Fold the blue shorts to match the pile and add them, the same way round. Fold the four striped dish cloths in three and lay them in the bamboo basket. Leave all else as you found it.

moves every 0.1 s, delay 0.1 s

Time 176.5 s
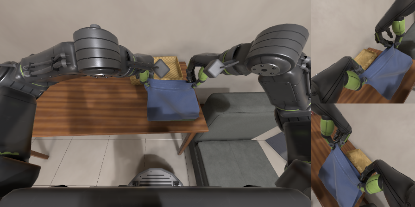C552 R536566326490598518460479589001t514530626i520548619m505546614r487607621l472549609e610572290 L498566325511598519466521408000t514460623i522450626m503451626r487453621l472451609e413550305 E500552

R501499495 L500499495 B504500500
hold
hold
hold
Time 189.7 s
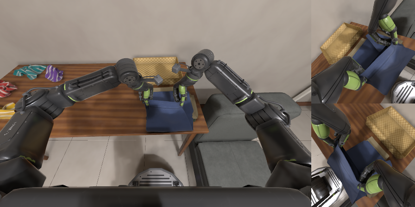C552 R533609338500585448460548578001t513530626i520546618m505545613r487607621l472549609e596583297 L495609337504596472465475409000t513460623i522450626m503451627r487453621l472451609e413572302 E500552

R496505531498500500500 L495504531
R496505530 L495504530
R497506528499500499500 L496505528
R497507525498500499500 L496506526
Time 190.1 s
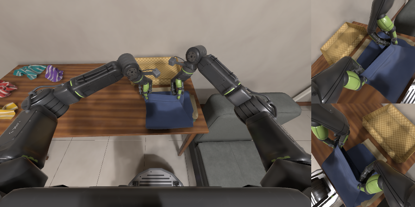C552 R531612351500583444460551576001t513530626i520546618m505545613r487607621l472549609e587580302 L493612350504596472465475410000t513460623i522450626m503451627r487453621l472451609e417572303 E500552

R498507520498500500500 L497507521
R498509515499500500500 L497508516
R500513509500500500500 L499512510
R501517504500500500500 L500516505
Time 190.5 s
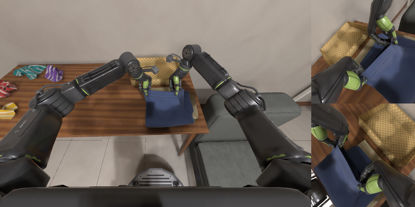C552 R530616360501581441460554574001t513530626i520546618m505545613r487607621l472549609e578576306 L492616359504596472465475410000t513460623i522450626m503451627r487453621l472451609e420573304 E500552

R503518500 L502517501
R506515499500500500500 L505515499e505504501
R513509500 L512509500
R520503500 L519502501
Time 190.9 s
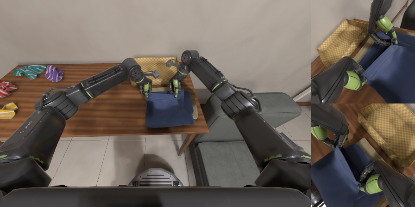C552 R531623362501581441460554574001t513530626i520546618m505545613r487607621l472549609e577579306 L493623360504596473465476409000t513460623i522450626m503451627r487453621l472451609e422576304 E500552

R527499501 L526499501
R531499501 L530499501
R531499501 L530500501
R530499501 L529500501
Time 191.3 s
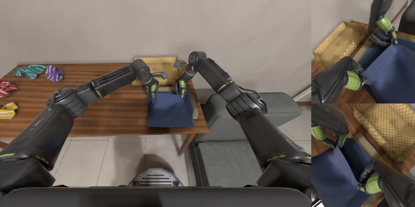C552 R542624363501581441460554574001t513529626i520546618m505545613r487607621l472549609e582579304 L504624361504596473465476409000t513460623i522450626m503451627r487453621l472451609e431576307 E500552

R530500501 L529500501
R531500501 L530500501
R530500501 L529501501
R525499501e507492500 L524500500
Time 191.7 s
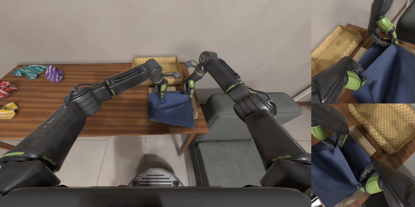C552 R555625363500581441460554574001t513529626i520546618m505545613r488607621l472549609e588578303 L517624362504596473465476409000t513460623i522450626m503451627r487453621l472451609e443576309 E500552

R515498500 L514498499
R504495498 L504495498
R495489493 L494490494
R489483489 L487483490
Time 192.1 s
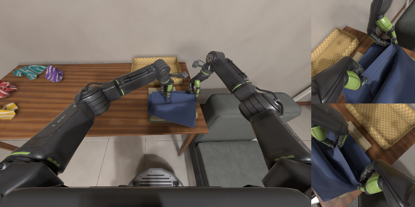C552 R562625364500581441460554574001t513529626i520546618m505545613r488607621l472549609e590577302 L524625362504596473466476409000t513460623i522450626m503451627r487453621l472451609e449575310 E500552

R484479486 L483478486
R481477483 L480477484e476491501
R479479483 L479480483499500500500
R478484483 L478485484
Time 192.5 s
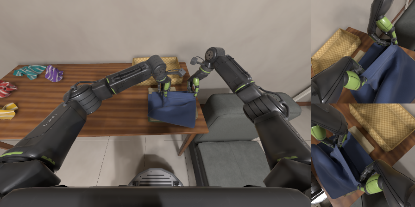C552 R556617359501581441460554574001t513529626i520546618m505545613r487607621l472549609e594577300 L518617357504596474465477409000t513460623i522450626m503451627r487453621l472451609e440573310 E500552

R478491484 L477491485
R477496485 L477496485
R475499484 L475500484
R472500482 L471501484
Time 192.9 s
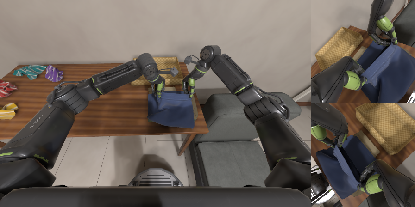C552 R547613353501581441460554574001t513529626i520546618m505545613r487607621l472549609e594578299 L509613351504596473465476409000t513460623i522450626m503451627r487453621l472451609e430573308 E500552

R470501482 L470502484
R470503483 L470502484
R472504485 L472504485
R475504486 L474504487e476500488
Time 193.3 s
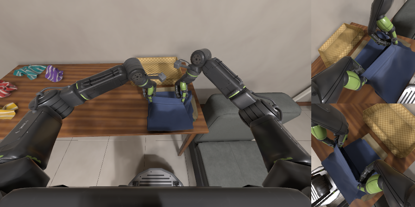C552 R536614346501581441460554574001t513530626i520546618m505545613r487607621l472549609e592582299 L497614344504596473466476409000t513460623i522450626m503451627r487453621l472451609e418574303 E500552

R479505488 L479505489e479499489
R485507490 L485507492
R492512494 L492512495
R498517497 L497517498
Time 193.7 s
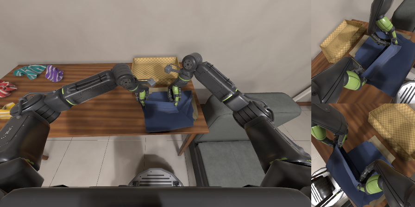C552 R527616342501581441460554574001t513529626i520546618m505545613r487607621l472549609e588585300 L489616340504596473465476409000t513460623i522450626m503451627r487453621l472451609e409575298 E500552

R503517498 L502517499
R507513499 L507513499
R514507500e509499496 L514506500
R521502500e514497495 L521502501
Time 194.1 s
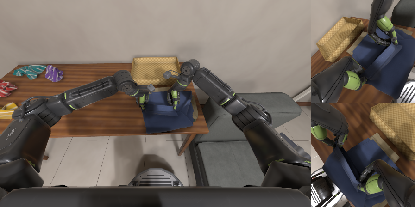C552 R528623341501581441460554574001t513530626i520546618m505545613r487607621l472549609e589588298 L489623339504596472465476409000t513460623i522450626m503451627r487453621l472451609e409578297 E500552

R527500500e516497494 L527500501
R530500500 L530500501
R531499501 L530499501
R530499501 L529499501
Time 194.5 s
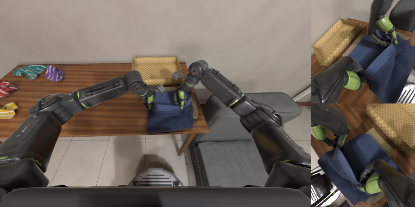C552 R538624342501581441460554574001t513530626i520546618m505545613r487607621l472549609e596586295 L500623340504596472465475409000t513460623i522450626m503451627r487453621l472451609e418579302 E500552

R527499501 L527500501
R526500501 L525500501
R525500501 L524500501
R525499501 L524500501
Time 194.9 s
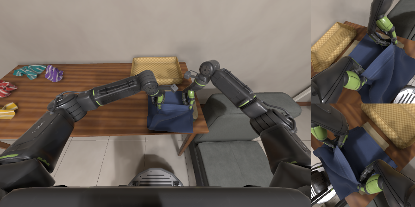C552 R550624343500581441460554574001t513530626i520546618m505545613r487607621l472549609e602585291 L512624341504596472465475409000t513460623i522450626m503451627r487453621l472451609e429580305 E500552

R524499501 L523500501
R522499500 L522499500e521498504
R517499500 L516499500e515497503
R510499500 L509499500e510498502
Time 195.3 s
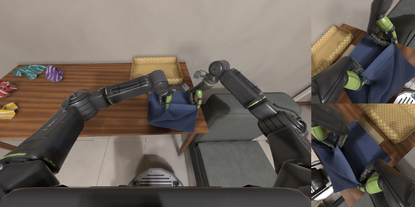C552 R560624343500581441460554574001t513530626i520546618m505545613r487607621l472549609e606584288 L522624342504596472465475410000t513460623i522450626m503451627r487453621l472451609e439580307 E500552

R504499500 L503499500e505499501
hold
L499499499
hold
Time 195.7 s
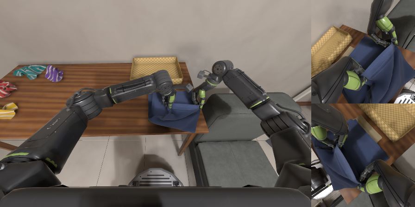C552 R563624344500581441460554574001t513530626i520546618m505545613r488607621l472549609e607583288 L525624342504596472465475409000t513460623i522450626m503451627r487453621l472451609e441579308 E500552

hold
R497497496501500500500 L497497497
R495494493503500500500 L493495495499500500500
R490490489506500500500 L489491491
R486487486508500500500 L486488487498500500500
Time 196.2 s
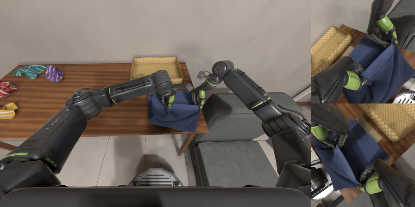C552 R562624342500582442460553575001t513530626i520546618m505545613r488607621l472549609e608584287 L524623341504596472465475410000t513460623i522450626m503451627r487453621l472451609e440579308 E500552

R485485483509500500500 L483486484497500500500
R484485481509500500500 L483486483497500500500
R485485480509500500500 L483486483497500500500
R485486480509500500500 L484487483497500500500
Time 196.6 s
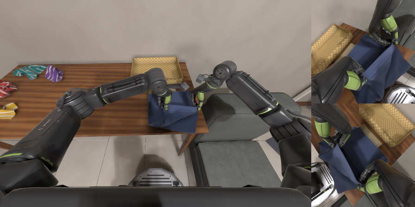C552 R556618337500589454460543581001t513530626i520546618m505545613r487607621l472549609e613584282 L518618335504595469465472410000t513460623i522450626m503451627r487453621l472451609e434578307 E500552

R485486480508500500500 L485488482497499500500
R486487480507500500500 L485488481
R486487479505500500500 L485488481500500500500
R487488479503500500500 L485488480502501500500
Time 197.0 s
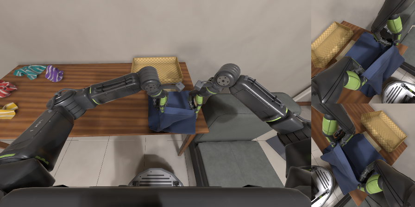C552 R551613329500594465460532586001t513530626i520546618m505545613r487607621l472549609e616583278 L512613327505594466466470411000t513460623i522450626m503451627r487453621l472451609e427577306 E500552

R487488479502500500500 L486489479502500501500
R487489478502500500500 L486489479502500501500
R487489478502500500500 L486489478502500500500e487494497
R488489478502500500500e501497501 L486490478502500500500
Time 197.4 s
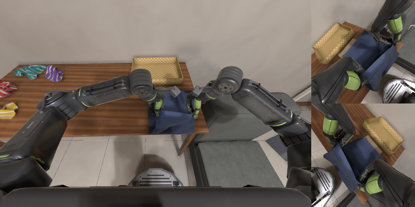C552 R545609321500595469460528587001t513530626i520546618m505545613r487607621l472549609e617583278 L507609319504595469466473410000t513460623i522450626m503451627r487453621l472451609e422576305 E500552

R488489477502500500500 L487490477502500501500
R488490477502500500500 L488490477502500501500
R489491477502500500500 L488491478502500500500
R490491478502500500500 L489492479502500500500
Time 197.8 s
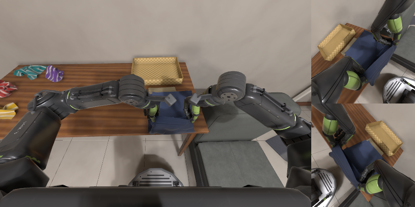C552 R540605312500596472460525588001t513530626i520546618m505545613r487607621l472549609e616583278 L502605310504596473466476409000t513460623i522450626m503451627r487453621l472451609e417575304 E500552

R492493482502500500500 L492494483
R495495488 L494495489
R497497494
L498499498
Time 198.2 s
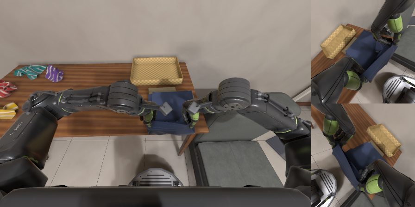C552 R537603305499597475460522589001t513530626i520546619m505545614r487607621l472549609e615583280 L499603303505597475466478409000t513460623i522450626m503451627r487453621l472451609e415574303 E500552

hold
hold
R500499498
hold
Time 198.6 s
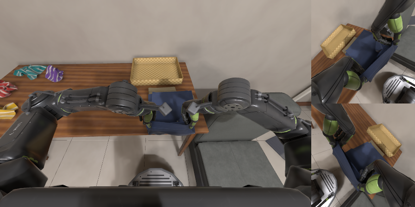C552 R537603305499597475460523589001t513530626i520546619m505545614r487607621l472549609e615583280 L499603303504597475466478409000t513460623i522450626m503451627r487453621l472451609e415574303 E500552

hold
R497500500499500500500 L497500500
R493501501497500500500 L493501501
R488504504494500500500 L488504504
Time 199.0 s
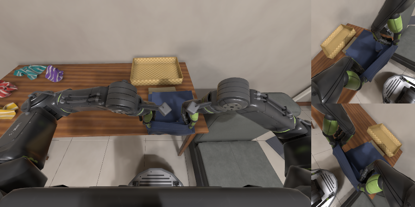C552 R536603305499597474460524588001t513530626i520546618m505545614r487607621l472549609e615583280 L498603303504597475466477409000t513460623i522450626m503451627r487453621l472451609e415574303 E500552

R483508506492500499500 L483507507
R481512508490500499500 L482510508
R482514508489500500500 L483513508499500500500
R486515508488500500500 L487515508
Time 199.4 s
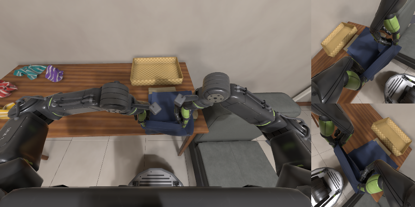C552 R530607308500592462460535585001t513530626i520546618m505545613r487607621l472549609e608586286 L492607306504597474466477409000t513460623i522450626m503451627r487453621l472451609e408575298 E500552

R489517508488499500500 L490516508
R492519509488500500500 L493518508
R495522508488500500500 L495521507
R498524505492500500500 L498523504500500500500
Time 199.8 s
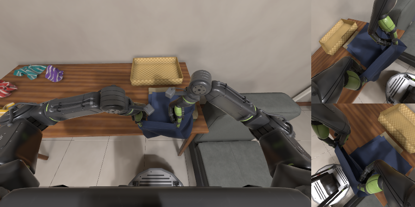C552 R526615311500584445460550577001t513530626i520546618m505545613r487607621l472549609e602589289 L488615310504596473466476409000t513460623i522450626m503451627r487453621l472451609e403578293 E500552

R500525501496500500500 L500525501
R503519499 L503519499
R507510499 L507511500
R513503500 L513504501
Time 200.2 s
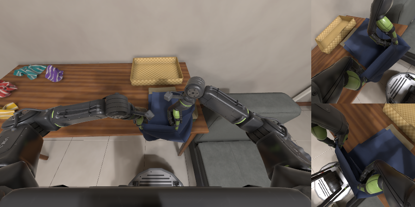C552 R526624312500580440460555573001t513530626i520546618m505545613r487607621l472549609e600593287 L489624311504596473466476409000t513460623i522450626m503451627r487453621l472451609e402583290 E500552

R519501501 L519501501
R524500502 L524500502
R527500502 L527500502e526502516
R528499502 L528499502
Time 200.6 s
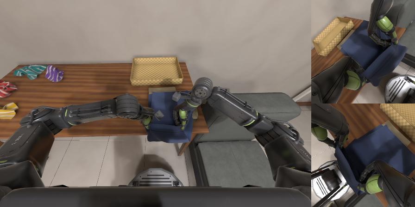C552 R535625313500580440460555574001t513530626i520546618m505545613r487607621l472549609e606592283 L497625312504596473466476409000t513460623i522450626m503451627r487453621l472451609e410585294 E500552

R528499502 L527499502
R527500502 L526500501
R527500502 L527500501
R528500502 L528500502
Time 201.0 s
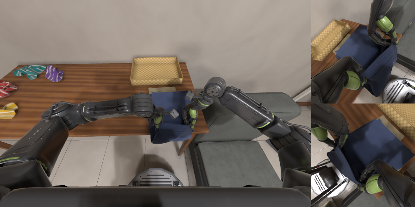C552 R547625314500580440460555574001t513530626i520546618m505545613r487607621l472549609e613589278 L509625313504596473466476409000t513460623i522450626m503451627r487453621l472451609e421586300 E500552

R529500502 L528500502
R527500502 L526500502
R524500502 L523500501
R516499501501500499500 L515500501500500500500
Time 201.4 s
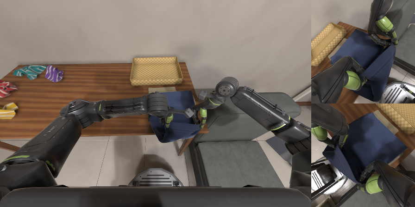C552 R559626315500580440460554574001t513530626i520546618m505545613r487607621l472549609e619585272 L521625314504596473466476409000t513460623i522450626m503451627r487453621l472451609e433587303 E500552

R508498500503500499500 L507499500
R500494498505500500500 L499496499499500500500
R493490496507500500500 L492491497498500499500
R487485495509500500500 L486486496497500499500
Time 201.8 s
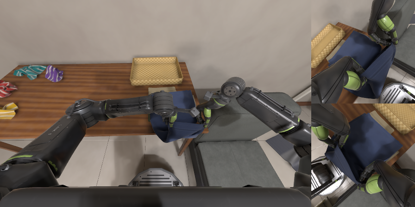C552 R561625316500583445460551576001t513530626i520546618m505545613r487607621l472549609e622583269 L524625314503596472465475410000t513460623i522450626m503451627r487453621l472451609e438587304 E500552

R484481494509500500500 L482482496497500500500e485490502
R482478493509500500500 L480479495497500500500
R480478493509500500500 L478478495497500500500
R480478493508500500500 L478479495
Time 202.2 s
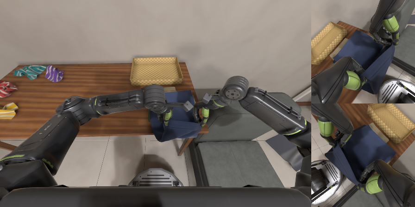C552 R555617314500590457460539583001t513530626i520546618m505545613r487607621l472549609e623582268 L516617312504595468465471411000t513460623i522450626m503451627r487453621l472451609e432584305 E500552

R482479493508500500500 L480480494498500500500
R483481492507500500500 L481482493500500500500
R483483492506500500500 L482483493503500501500
R484484492505500500500 L482484492505500501500
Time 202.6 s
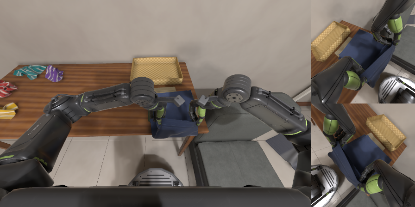C552 R547609311500595468460530587001t513530626i520546618m505545613r487607621l472549609e621582272 L508609310504594467465471411000t513460623i522450626m503451627r487453621l472451609e425581304 E500552

R484484491505500500500 L482484492505500500500
R484484491505500500500 L482484492505500500500
R484485491505499500500 L483485491505500501500
R487488493504499500500 L486488492504500501500
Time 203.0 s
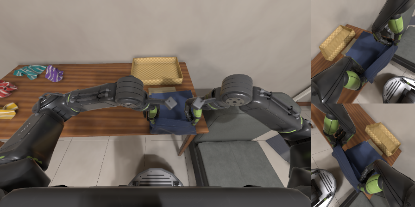C552 R540603308499597475460522589001t513530626i520546619m505545614r487607621l472549609e618582277 L502603307504597475465478409000t513460623i522450626m503451627r487453621l472451609e419577303 E500552

R491492494502500500500 L491492495503500500500
L495496497
R499498498
L499499499
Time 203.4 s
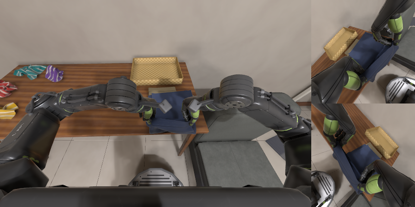C552 R537600307499598478459519589001t513530626i520546619m505545614r487607621l472549609e615582281 L499600306504598478465481408000t513460623i522450626m503451627r487453621l472451609e417575303 E500552

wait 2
L499499499
hold
Rr500497500
Rr500488502
Rr499481503
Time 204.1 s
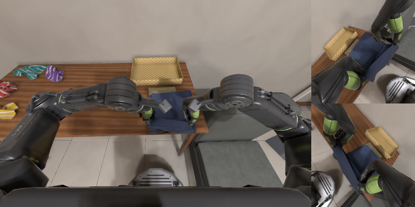C552 R537600307499598478459519589001t513530626i520546619m505545614r488605622l472549609e615582281 L498600305504598478465481408000t513460623i522450626m503451627r487453621l472451609e416575303 E500552

Rr497480502
Rr498481500
Rr500483499
Rr501485499
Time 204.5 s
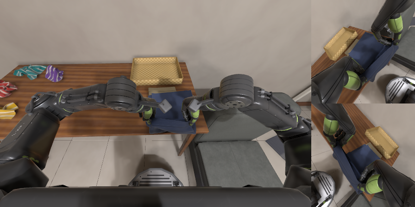C552 R537600307499598478459519589001t513530626i520546619m505545614r485579624l472549609e615582281 L498600305504598478465481408000t513460623i522450626m503451627r487453621l472451609e416575303 E500552

Rr502487499
Rr502487498
Rr501490499
hold
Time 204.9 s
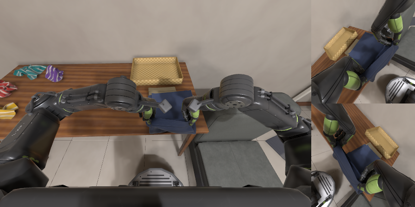C552 R537600307499598478459519589001t513530626i520546619m505545614r487561622l472549609e615582281 L498600305504598478465481408000t513460623i522450626m503451627r487453621l472451609e416575303 E500552

hold
R500497502501500499500 L499497502501500500500
R500493505502500499500 L499493505502500501500
R499488510504500500500 L499487511504500501500e497482505
